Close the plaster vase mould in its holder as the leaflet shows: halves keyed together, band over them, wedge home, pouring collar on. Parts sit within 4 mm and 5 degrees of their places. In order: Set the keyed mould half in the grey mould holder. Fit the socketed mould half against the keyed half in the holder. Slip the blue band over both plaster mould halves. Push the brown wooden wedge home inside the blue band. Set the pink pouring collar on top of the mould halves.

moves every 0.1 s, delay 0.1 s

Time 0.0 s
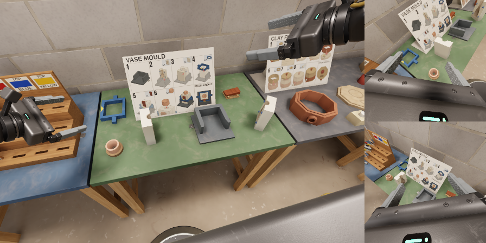C551 R543552356437547562557473578110e642524284 L413599336545551573566536434110e345586242

hold
B500500505
B500500517
B500500534
R498500500 L498500499 B500500549
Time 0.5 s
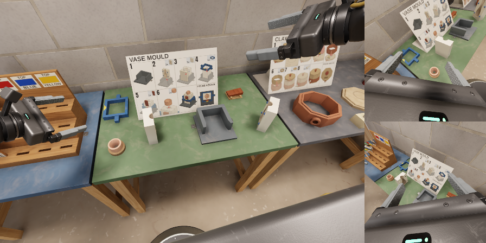C551 R543552356437547562557473578110e642524284 L413599336545551573566536434110e344586242

R497500500 B500500561
R497499500 L498500499 B500500569
L499500499 B500500572
B500500570
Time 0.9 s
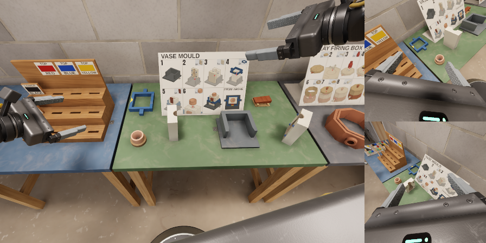C551 R543552356437547562557473578110e642523284 L413599336545551573566536434110e345585241

B500500563
B500500552
B500500539
B500500523
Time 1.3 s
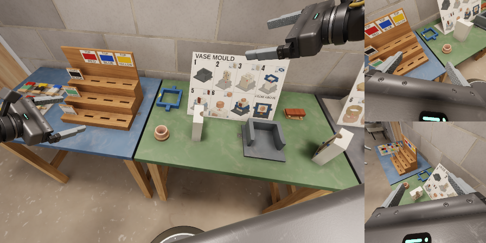C551 R543552356437547562557473578110e642523284 L413599336545551573566536434110e345585241

R502500500 L502500501
R503500499
hold
hold
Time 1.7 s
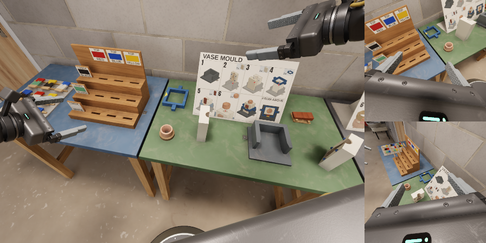C551 R543552356437547562557473578110e642524284 L413599336545551573566536434110e345586241

L500500500
R499500500
hold
hold
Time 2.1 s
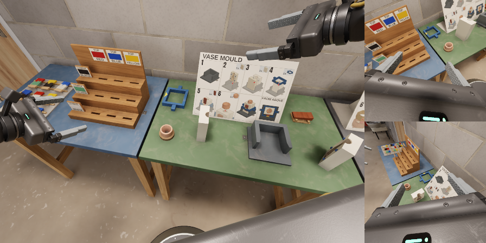C551 R543552356437547562557473578110e642524284 L413599336545551573566536434110e345586242

hold
hold
R505500505497503500500
R510500511494507500500
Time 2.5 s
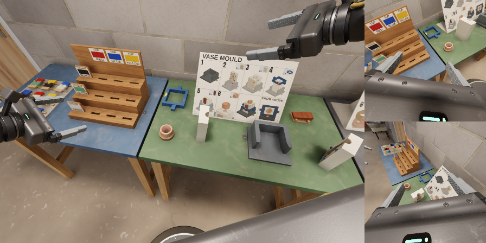C551 R544552356438548562558474577110e642523284 L413599336545551573566536434110e345586242

R517501517491511501500
R521503521489513501470
R526505521487515501500
R529507519487516501500
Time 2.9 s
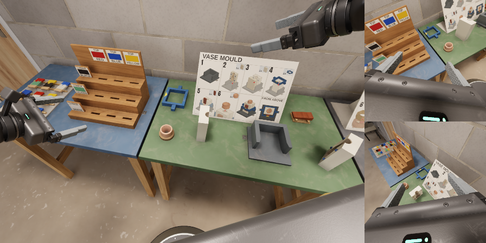C551 R552554364448556564571486569110e639517284 L413599336545551573566536434110e345586242

R531510515488517501500
R532512511489517500500
R534515507489517500500
R536518504490518501500
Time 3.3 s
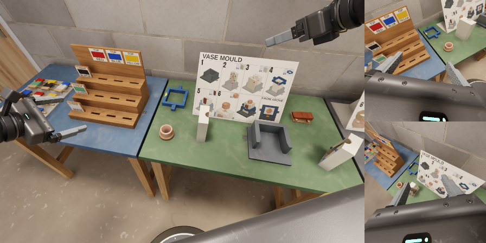C551 R565558369463567565585497552080e638513284 L413599336545551573566536434110e345586242

R538521501491518501500
R538524499491518500500
R539525496492519500500
R539527492492520500500e508513497
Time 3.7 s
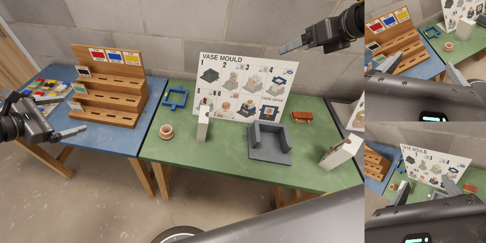C551 R581568369479574563596503528080e639516282 L413599336545551573566536434110e345586242

R539528488493519500500e510518496
R541530486493519500500
R541532483494520500500
R540533481495520500500e508513489
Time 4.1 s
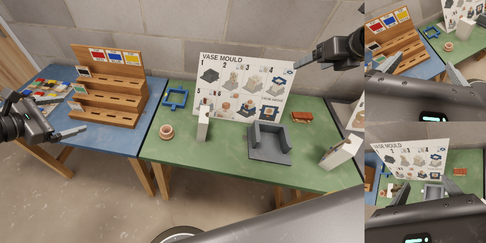C551 R597580364495580560600506501080e644525280 L413599336545551573566536434110e345586242

R540535478496520499500e505502484
R540535475496520499500e504500483
R538535471496520499500e506506484
R537536470497520499500e505505485
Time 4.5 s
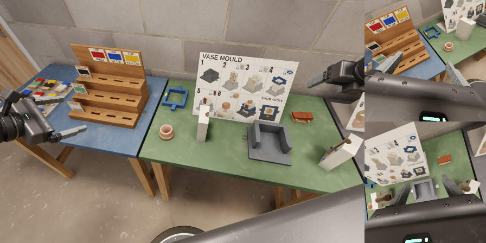C551 R613594354511583554596505473080e647527273 L413599336545551573566536434110e345586242

R537538468498520498500
R536537466499520498500
R533536463499520498500
R531536462500520498500
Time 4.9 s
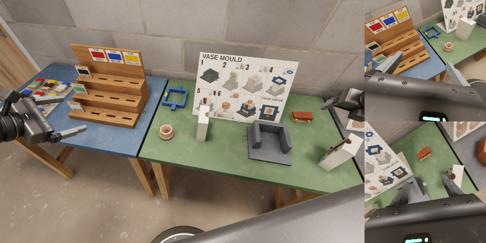C551 R628609341527584547585502447080e647527267 L413599336545551573566536434110e345586242

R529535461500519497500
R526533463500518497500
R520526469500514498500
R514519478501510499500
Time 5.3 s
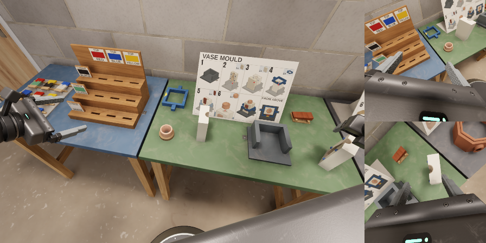C551 R638622326541582539569500428080e648527267 L413599336545551573566536434110e345586242

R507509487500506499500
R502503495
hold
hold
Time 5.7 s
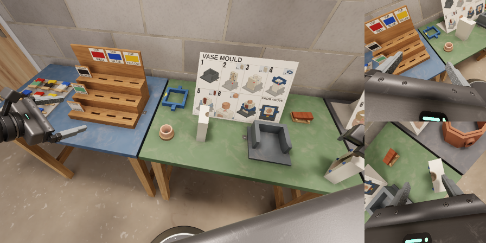C551 R640625323543582537565500424080e648528267 L413599336545551573566536434110e345586242

hold
hold
R500500491
R499500480
